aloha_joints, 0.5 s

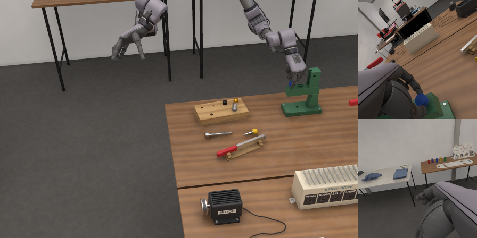R joints 60 0 81 136 103 -82, 722 -307 497, 69 -13 -71, -27 -96 -9, 96, tips 15 -12 123, 26 105 124, 5 106 125, -16 106 122, -40 102 103. L joints 10 27 97 16 -70 17, 535 449 176, 2 3 -100, -97 -23 -2, 9, tips 15 -31 124, 22 -64 125, 5 -45 63, -12 -43 55, -28 -40 51. Torso joints 570. Base. Camera 2187 -235 1330, -78 6 -62, 11 99 -4
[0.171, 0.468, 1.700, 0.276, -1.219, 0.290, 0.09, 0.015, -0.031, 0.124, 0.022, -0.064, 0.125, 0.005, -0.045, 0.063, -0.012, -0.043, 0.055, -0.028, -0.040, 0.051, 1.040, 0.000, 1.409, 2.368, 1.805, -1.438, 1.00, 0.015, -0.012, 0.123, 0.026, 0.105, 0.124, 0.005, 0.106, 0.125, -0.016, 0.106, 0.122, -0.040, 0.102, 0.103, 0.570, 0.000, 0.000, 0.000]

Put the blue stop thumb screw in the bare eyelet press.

[0.338, 0.667, 1.445, 1.133, -1.335, -0.827, 0.00, 0.016, -0.035, 0.123, 0.021, -0.059, 0.124, 0.005, -0.045, 0.063, -0.012, -0.043, 0.055, -0.027, -0.040, 0.051, 1.036, 0.000, 1.415, 2.367, 1.807, -1.440, 1.00, 0.015, -0.012, 0.123, 0.026, 0.105, 0.124, 0.005, 0.106, 0.125, -0.016, 0.106, 0.122, -0.040, 0.102, 0.103, 0.570, 0.000, 0.000, 0.000]
